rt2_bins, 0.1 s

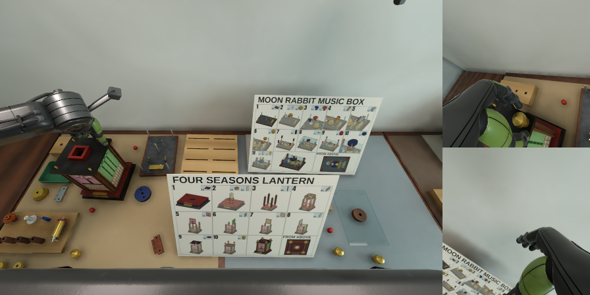R 530 -289 571, -1 0 -100, 100 0 -1, 96, tips 15 -12 123, 21 106 124, 4 106 125, -13 107 122, -28 104 102. L 459 377 215, 1 1 -100, -68 -74 -1, 36, tips 15 -21 125, 24 -72 125, 7 -72 125, -10 -41 66, -21 -39 59. Base. Head 0 55. Camera 95 1 683, 57 0 -82, 0 -100 0

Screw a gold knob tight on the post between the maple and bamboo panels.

0 128 128 128 128 128 128 0 128 128 128 128 128 128 128 128 128 128 128 128 128 128 128 128 127 128 129 127 166 158 128 128 128 128 128 128 128 128 128 128 128 128 128 128 128 128 128 128 128 128
